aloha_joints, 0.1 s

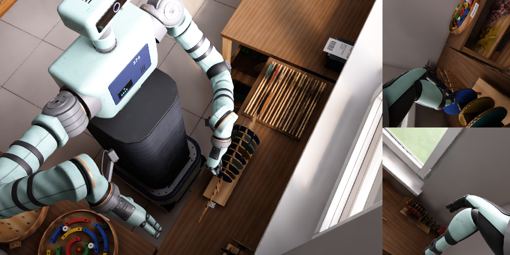R joints 119 100 -76 111 -113 102 -172, 431 -333 1278, 0 0 -100, 100 0 0, 81, tips 13 -10 103, 18 89 104, 3 90 105. L joints 41 13 -35 104 69 -92 -8, 453 -46 915, 33 -3 -94, -5 100 -4, 0, tips 14 -32 105, 14 -45 106, 5 -37 58. Torso joints 270. Base. Camera 649 -350 2091, -28 30 -91, 81 58 -7
[0.717, 0.230, -0.602, 1.816, 1.204, -1.609, -0.136, 0.00, 0.014, -0.032, 0.105, 0.014, -0.045, 0.106, 0.005, -0.037, 0.058, 2.081, 1.741, -1.325, 1.934, -1.964, 1.775, -3.008, 1.00, 0.013, -0.010, 0.103, 0.018, 0.089, 0.104, 0.003, 0.090, 0.105, 0.270, 0.000, 0.000, 0.000]

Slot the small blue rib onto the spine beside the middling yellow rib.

[0.698, 0.220, -0.629, 1.784, 1.158, -1.587, -0.164, 0.00, 0.014, -0.036, 0.104, 0.014, -0.042, 0.105, 0.005, -0.037, 0.058, 2.083, 1.741, -1.324, 1.933, -1.964, 1.777, -3.009, 1.00, 0.013, -0.010, 0.103, 0.018, 0.089, 0.104, 0.003, 0.090, 0.105, 0.270, 0.000, 0.000, 0.000]
